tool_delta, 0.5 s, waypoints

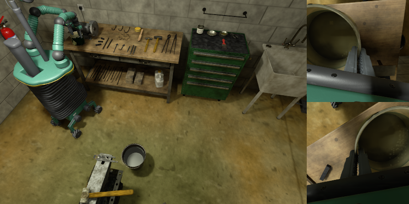R -869 1153 1893, 1 100 -1, -89 1 46, 7. L -997 1154 1960, -1 100 -1, -88 0 47, 6. Base. Camera 1467, 1 79 61, 100 -1 0

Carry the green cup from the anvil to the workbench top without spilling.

R501500525500500500493 L501499524501499500494 B500500500
